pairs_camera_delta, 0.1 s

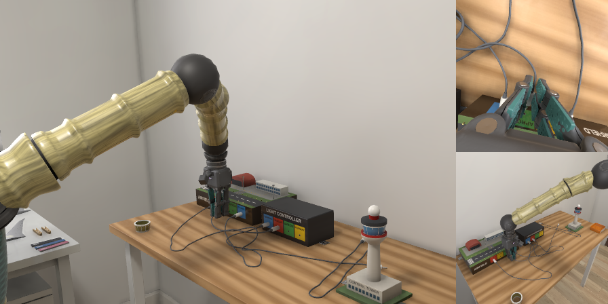R -28 192 1727, 6 97 22, -60 -15 78, 10. Camera 594, -5 -98 -21

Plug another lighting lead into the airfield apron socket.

position x=+2 y=+0 z=+1 grip=-10
